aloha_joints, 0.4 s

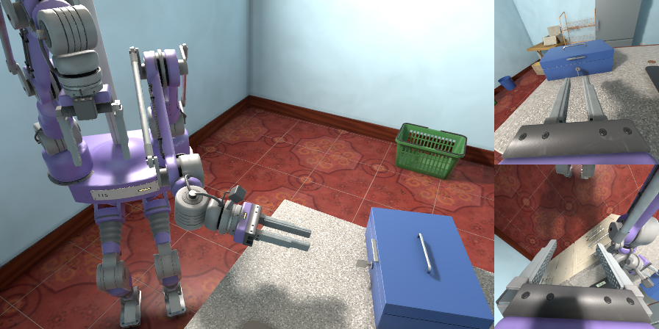R joints -26 32 40 -5 80 27, 453 40 1103, 0 0 -100, 0 100 0, 80. L joints 2 29 106 -83 61 -88, 628 407 950, 42 89 -19, 89 -44 -7, 24. Torso joints 185. Camera 1103 164 1486, -80 21 -56, 25 97 0
[0.034, 0.515, 1.857, -1.446, 1.069, -1.529, 0.30, -0.462, 0.561, 0.695, -0.086, 1.401, 0.470, 1.00, 0.185]

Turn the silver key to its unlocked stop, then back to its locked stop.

done
